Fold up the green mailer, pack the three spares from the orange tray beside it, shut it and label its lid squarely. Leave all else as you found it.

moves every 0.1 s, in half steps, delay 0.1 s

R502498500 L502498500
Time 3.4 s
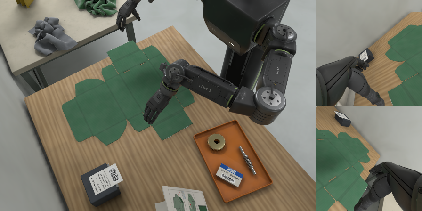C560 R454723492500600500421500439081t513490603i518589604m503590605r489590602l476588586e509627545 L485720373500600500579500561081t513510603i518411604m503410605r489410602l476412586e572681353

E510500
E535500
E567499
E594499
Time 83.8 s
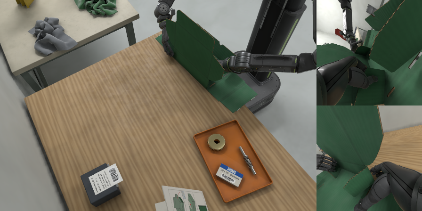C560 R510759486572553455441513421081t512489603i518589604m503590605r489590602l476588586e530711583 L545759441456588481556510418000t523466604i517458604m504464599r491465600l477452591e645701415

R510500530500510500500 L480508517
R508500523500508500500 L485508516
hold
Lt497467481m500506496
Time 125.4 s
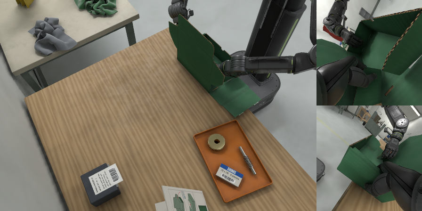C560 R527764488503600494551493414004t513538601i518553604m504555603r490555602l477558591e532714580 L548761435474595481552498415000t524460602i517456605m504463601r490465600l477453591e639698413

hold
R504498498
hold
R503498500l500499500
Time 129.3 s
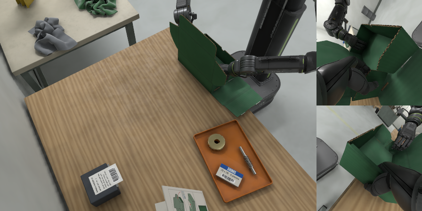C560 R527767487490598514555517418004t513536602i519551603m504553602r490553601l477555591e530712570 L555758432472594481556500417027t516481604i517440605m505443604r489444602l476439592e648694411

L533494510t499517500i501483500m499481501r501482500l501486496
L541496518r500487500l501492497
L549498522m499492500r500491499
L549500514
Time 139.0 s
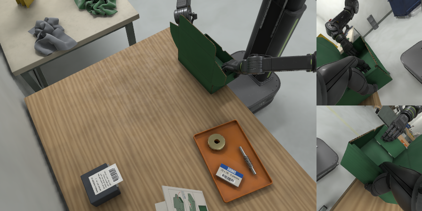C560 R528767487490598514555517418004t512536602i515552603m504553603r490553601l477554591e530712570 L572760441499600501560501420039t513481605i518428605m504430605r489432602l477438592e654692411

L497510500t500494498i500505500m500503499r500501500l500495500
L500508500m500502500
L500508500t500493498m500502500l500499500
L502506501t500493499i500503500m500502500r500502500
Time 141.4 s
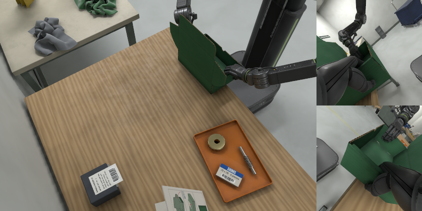C560 R528767487490598514555517418004t512536602i515552603m503553602r490553601l477554591e530712570 L573762439485597521558526423018t513470603i517439605m503438605r490438602l477437592e658695413

hold
L499496502t504474487i499515496m500509498r500506499
Lt504473486i499516495m500509497l500502500
L500494500t504472485i499517495
Ri502484494m500497499r500496499
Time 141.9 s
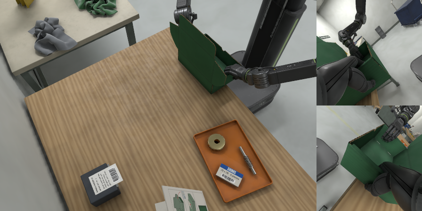C560 R528767487490598514555517418004t512536602i515552603m503553602r490553601l477554591e530712570 L573762439485597520558525423018t513470603i518440605m503439605r489438602l477437592e658695413

Lt505471484i500517495m501510497r500507498
hold
Ri500485495 L500500503506498505500t505470483i499517494l500502500
L502500501511498508500t505467481i499519493m500511496l500502500
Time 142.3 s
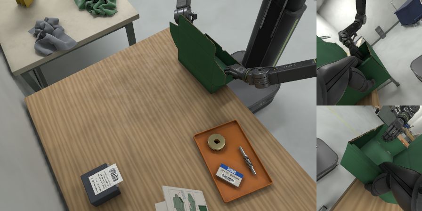C560 R527767487490599514555517418004t512536602i518552603m503553603r489553601l477554591e530712570 L573761439485597520558526423015t513468603i518441605m504440605r489439602l477438592e659695413

L500500500513498510500
hold
L499498502i499516494m500507497r501505499l500503500
hold
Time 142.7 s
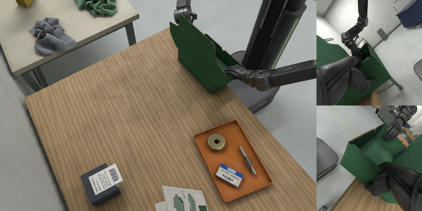C560 R527767487490598514555517418004t512536602i519552604m503553603r489553601l477554591e530712570 L574762439481595525557531424012t513468603i518445604m504443604r489442601l477438592e659696414

Li499514495m500506498
hold
R499512502t503528483i499487496m500498500 L494498501501498498500t504471484i499512496m500505498r500504499
R492512497t503526485i499488496m500499500 L488502499496498495500t504473486i500511496m500504498
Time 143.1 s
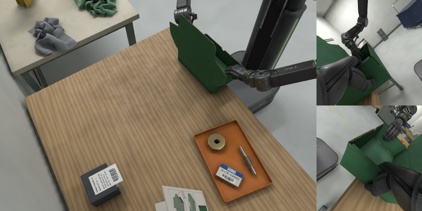C560 R527767487490598514555517418004t512536602i519552604m503553603r489553601l477554591e530712570 L574762439481595525557531424011t513468603i518445604m504443604r490442601l477438591e659696414

R485512494t503525486i499489496r500497499 L482506494490498490500t504475488i500510497m500504499
R478512489t502524487i499490496m500499500 L474508491487498488500t503476489i500509497m500503499r500503499
R474512488t501523488i499490497 L470512490484498485500t503477489
R474512488t501522488i499491497l500501500 L468514489481498486500t503478490i499509497l500502500
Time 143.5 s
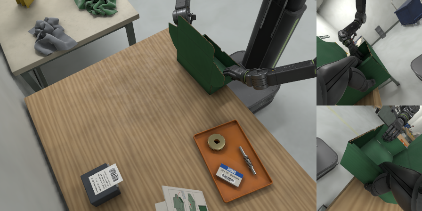C560 R526767486490598514555518418005t513536602i519552604m503554603r489553601l477554591e529712568 L572762438485597520558525422012t513468603i518444604m503443604r490442601l477440592e657696413

R475512486 L470518490481498486500
R475512486t501521489r501498499 L471520488481498486500t502479491
R477512488 L476522489484498488500t501480491
Rm500499500l500499500 Lt501478489r500502500
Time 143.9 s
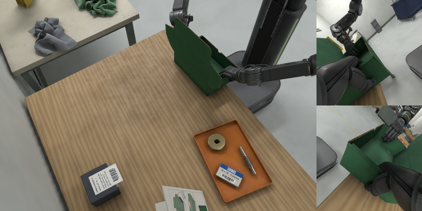C560 R522767483490598514555518418005t512536602i518552604m503554603r490553601l477555591e529711565 L568763436493599509560511421012t515467603i518444604m503442604r490442601l478441592e651696412

Ri499491498r500498500
L492518497
L494518498
L496518499500500497500
hold
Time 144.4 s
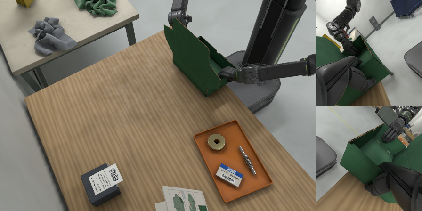C560 R521767483490598514555518418005t512536602i518553604m503554603r490554601l477554591e529711564 L567763435495600506560508420012t516467602i518443604m503442604r490441602l478441592e649696412

hold
L496512499
Rt501520490l500501500 L496508499t502470482i499515495m500508497r500504499l499502500
L496504499t503468480i499517494
L496502499l500502500
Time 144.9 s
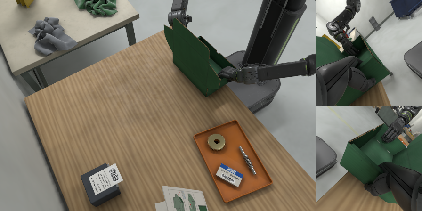C560 R521767483490598514555518418005t512536602i517553604m503554603r490553601l477554591e529711564 L567763435495600506560508420011t516466602i517443604m503442604r489441602l477442592e649696412

L494500501r500504499l500503500
Rt504522489i500491497 Lm500506499r500503500
hold
hold
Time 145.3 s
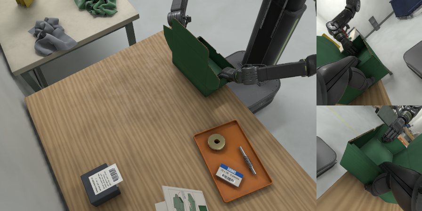C560 R520767482490598514555518418005t512535603i517552604m503554603r490553601l477555591e529711564 L566763434496600506560507420004t515463601i516447603m503446603r489444601l477444592e649696412

Lt503471481r501503499l500501500
Lr501504499
hold
Li501513496r500503499
Lm501505497
hold
L498502506t502477487i499509497m500503498r500502500
L498508506t500484492i499505498m500501499r500501500l499500500
L498514506t500488495i499502499m499500500
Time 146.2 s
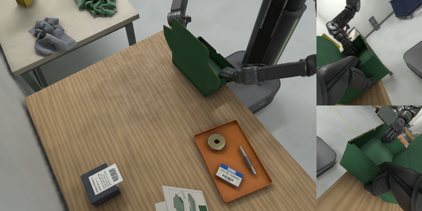C560 R520767482490598514555517418005t513535603i518552604m503554603r490553601l477555591e529711564 L566763434496600506560507420004t516463602i518447604m504446603r490445601l477444592e649695412

L498520506t499491497i500501500m500499501
L498524506t499493498i500500501l501500500
L498524506t499494498i500499501m500499501r499500500
L498520506i500499500m500499501r500500501
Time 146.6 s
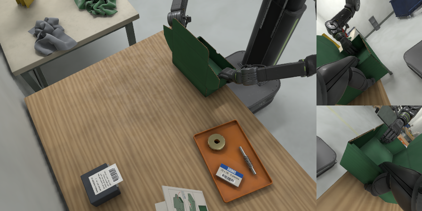C560 R520767482490598514555517418005t513535603i518552604m503554603r490553601l477555591e529711564 L566765435496600506560507420008t514466603i517446604m503445604r490446601l477443592e648696412

L498520506t500494498
Rt502521489i499491497 L499522504t500494498i500499500m500499500r500501500
L499524504t500494498
L499526504t500494498i500499500m500499500
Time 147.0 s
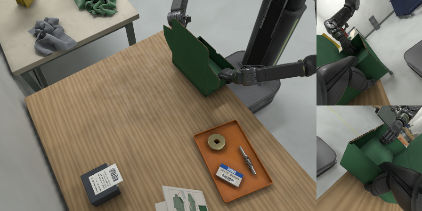C560 R520767482490598514555517418005t512536603i518552604m503554603r490553601l477555591e529711564 L566766435495600505560507420011t514468603i517445604m503443605r489446602l477444592e648697413

L500526503
L500528503i500499500
Lt500493498
L503528502
hold
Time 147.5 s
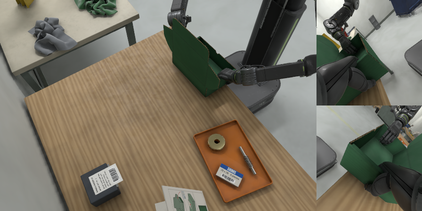C560 R520767482490598514555518418005t512536602i517552604m503554603r490553601l477555591e529711563 L565766435494600505560507420013t514469604i517444604m503443605r489446602l477444592e648698413

hold
R490496503502502501500 L492506504502500497500t500490497i500501500
R480480507500502500500t503519491i500492498 L477486508501502498500t501484494i500505499m500502499
R458468516500504500500t502517492m501500500 L450472513501504498500t502480491i500506498m500503498l500501500
R461470516 L452472514t501479491i500506498m500504499r501502499
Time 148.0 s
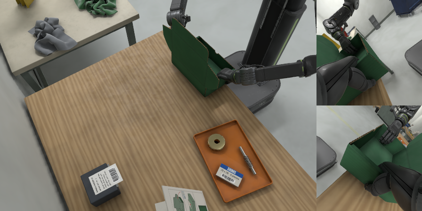C560 R518766483490598515555518418005t512536603i517553604m503555604r490554602l477555591e528710564 L563766435494600504560507420010t514468604i517447604m503444604r489446602l477444592e647698413

Rt502517492i500493497 L469478514
Lt501481492l500501500
Rt502517492i500494498 L498494506r500501500
hold
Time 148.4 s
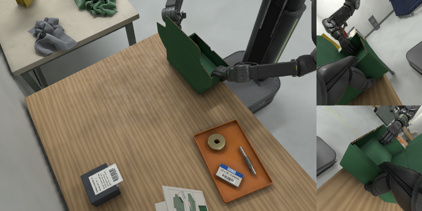C560 R514763485490598515553518417006t512535603i518552604m504555604r490554602l477555591e527708566 L558763436495600504559506420006t514467604i517449603m503447603r490447601l476445592e643698413

hold
R500500503 L500498503500500500500
hold
hold
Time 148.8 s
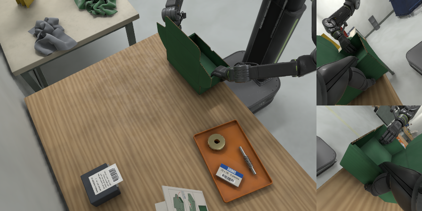C560 R513763485490598515554518417006t512536603i518553604m504555604r490554602l477555591e527708566 L558763436495600504559506420006t514466604i517449603m503447604r490447602l476445592e642698413

Rt502516493 Lr500502500
Ri499493498
R499496502 L495496504t501481491i500505499m500502499l501502500
R488488506t502517493i500491498m499498500e489484502 L484486508502500504500r500503499
R469480514500502500500e481472506 L462476514501502506500m500502500
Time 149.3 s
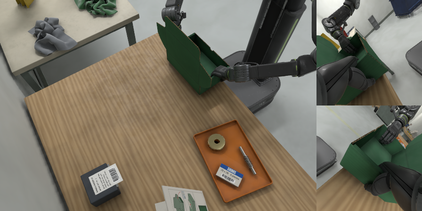C560 R513763485490598515554518417006t512536603i517553604m504555604r490554602l477555591e527708566 L558763436496600504559506419006t514466604i517449603m503447603r490447602l477446592e642698413

R440478527500504500500t502517492 L428474523501504506500m500501500
R418480536500506500500m500499499 L403476530500506503500t501480491
R412486537500508500500 L396482532500508503500
R426490532 L410484527
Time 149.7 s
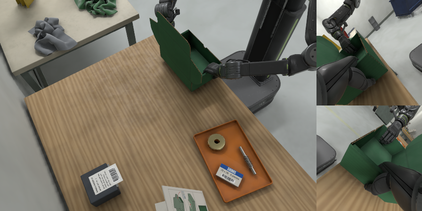C560 R503760489491598515552517416005t512536603i518553605m503555604r490554602l477555591e524704567 L547759439494600504557507418006t514467604i518449604m503448604r490448602l477447592e634699414

R454494521 L443488520500504503500
R480494510i499492497 L472492511
Li500503499
Ll499500500
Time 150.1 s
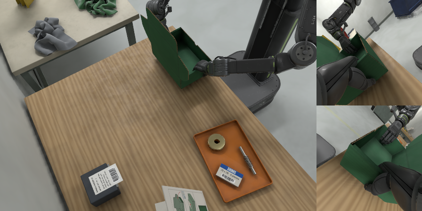C560 R495759492491599515550517415005t512536603i517553605m503554603r490554602l477555591e522701567 L538758441495600504555507417006t514467604i518450604m503448604r490448602l477447592e623700417

hold
hold
B504503500
Ll501500500 B513509500
B524518500
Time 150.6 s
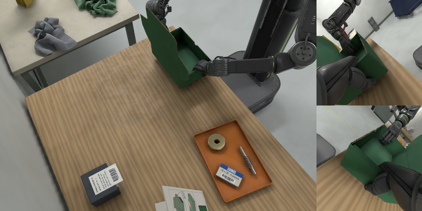C560 R495758492491598515550517415005t512536603i517553604m503554603r490554602l477555591e522701567 L537758441494600504555507417006t514467604i518449604m503448604r490448602l476447592e623700416

B534525500
B541531500
B546535500
B549537500
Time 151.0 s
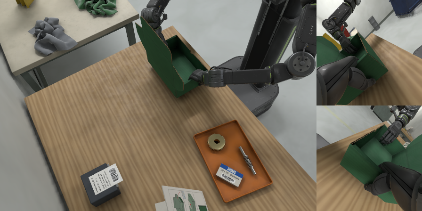C560 R490759479491598515550517415005t512536603i517553604m503554603r490554602l477555591e516701551 L532758428494600504555507417006t514467604i518449604m503448604r490448602l477446592e616700401

B548536500
B544533500
Rm501500500 B538528500
B529521500
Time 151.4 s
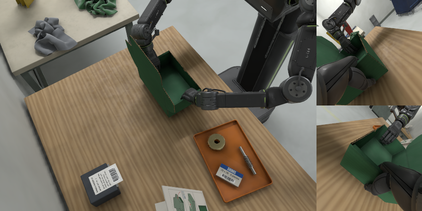C560 R480759455491598515550518415005t512536603i517553604m503554603r490554602l477555591e506701528 L522758404494600505555507417006t514467604i518449604m503448604r490448602l477446592e607700377

B518514500
hold
hold
hold
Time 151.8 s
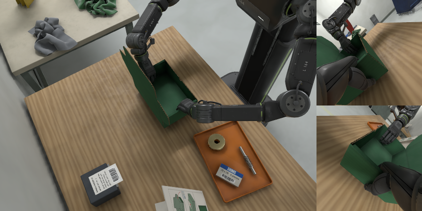C560 R475759442491598515550518415006t512536603i517553604m504555604r490554602l477555591e502701518 L517758391494600505555507417006t514467604i518449604m503448604r490448602l477446592e603700367

Rt502518491m499499500
hold
hold
hold
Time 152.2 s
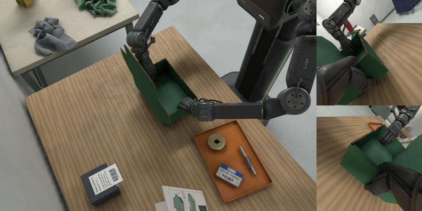C560 R475759443491598515550517415005t512536603i517553604m503555604r490554602l477555591e502701518 L518758392494600504555507417006t514467604i518449604m503448604r490448602l477446592e603700368

hold
hold
hold
hold
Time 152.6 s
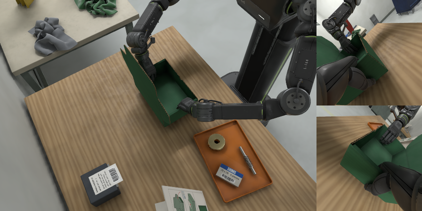C560 R475759443491598515550517415005t512536603i517553604m503555604r490554602l477555591e502701518 L518758392494600504555507417006t514467604i518449604m503448604r490448602l477446592e603700367

R502510497 L499510502
R502522497 L499522502
R501532496 L497530500
R500536497 L496534502502500501500t500479490
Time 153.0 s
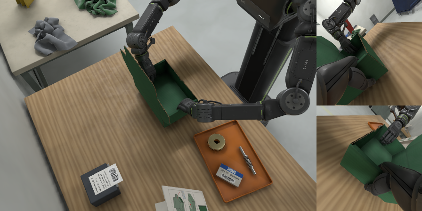C560 R475760442491598515550517415005t512536603i517553604m503555604r490554602l477555591e502702517 L517759392494600504555507417006t514467604i518449604m503448604r490448602l477446592e603701368

R500536497 L496534502
R501534496 L497532500
R502524497 L499522502
hold
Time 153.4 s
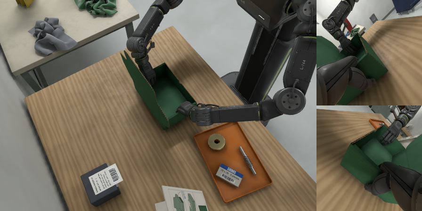C560 R475766442491598515550517415005t512536603i517553604m503555604r490554602l477555591e504703515 L517765391495600505555507417006t514467604i518449604m503448604r490448602l477446592e601703370

hold
Lt502479490
hold
Li499503499
Rt501509496i500496499r500499500 Lt501489496i500502500r500501500
R504502498t500501500i500500501r500500501 Lt499500500i501500500r500500501
Rt500499500i500501500m500501500r500501500l500501500 L500502503t500501500i501499500m500499500r500499500l500499500
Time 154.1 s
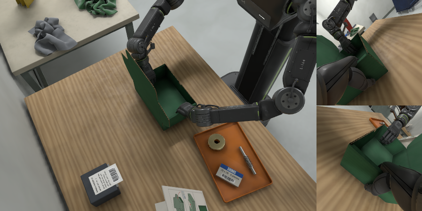C560 R474767442491599515550517415005t512536603i517553604m503554604r490553601l477555591e504704514 L517766391494600504555507417006t514467604i517449604m503448603r490448602l477446592e601703370

R503500500t500499500i500502500m500502500r500502500l500502500 L500500503t500501500i500498500m500498500r500498500l500498500
R503498500t500499499i500503499m500503500r500503499l500503500 Lt500501499i500497500m500497500r500497499l500497500
R503496500t500498500i500503500m500504500r500503500l500504500 L502498501t500501499i500497500m500496500r500496500l500496500
R503492500t501485501i500509501m500509501r500509500l500509500 L503494502t499512499i500490501m500490501r500491500l500491500
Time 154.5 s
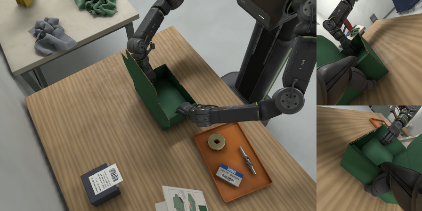C560 R475767442491599515550517415010t511533603i517555604m503556604r489555602l477557591e504704514 L516766391494600505555507417012t514471605i518448604m503446603r490446602l477445592e601704371

R502484501t501476500i500514501m500515501r500512501l500513500 L504486501t499520500i500484502m500485502r500489501l500487500
R502476501t502474499m500512501r500511500l500508500 L504476501t499522500i500480501m500482501r500487501l500484500
R502466501t501488500i500506500m500506501r500505500l500504500 L502466501t500519500i500481500m500481500r500485501l500487499
R502454501t500498501i500501500m500500501r500502500l500502500 L502454501t500517500i500484500m500482500r500484500l500488497
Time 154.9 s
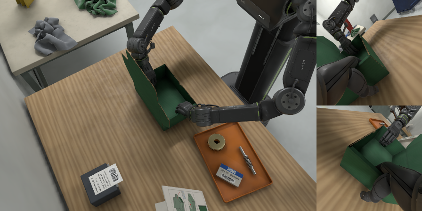C560 R475765441491598515550517415045t513511604i517568605m503570605r489567602l477569591e504703514 L517764391494600505555508417045t512489604i518431606m503431605r489434603l477430592e601703370

R500442503t499503501m500497500e483472512 L500440503t500516499i499489500m500486500r500484499l500487494
R502420501e472450517 L502422501i500493499r500489499
R502398501e465426524 L502400501i500496499r500492499
R502392507497502500500t500501500e464422528 L508396499502498501500r500495500l499498499
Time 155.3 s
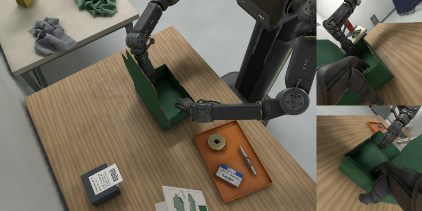C560 R475757441491598515550518415047t512509605i517569605m503569605r489569602l477571591e501699517 L516756391494600505555508417081t512509604i518413605m503411605r489415602l477414587e603699367

R505408516497506500500 L518412496503494502500
R509430534493514500500 L540438487508486506500
R515452556486524502500 L564460478513476510500
R521464578480532500500 L588474469516466512500
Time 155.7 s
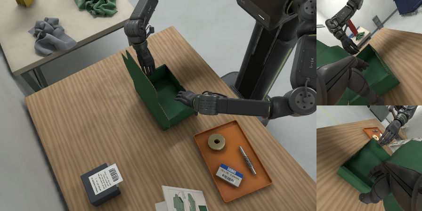C560 R475741443490599514547517413046t512510605i517569605m503568605r489569602l477571591e496689523 L519741391492600506558510419081t512510603i518411604m503411605r489409602l476412586e607693363

R527466598477538500500 L604482465516460515500
R529464612477540498500 L609484462518458516500
R528464623476542495500 L612486461520458517500
R527466630477542490500 L606490462519460514500
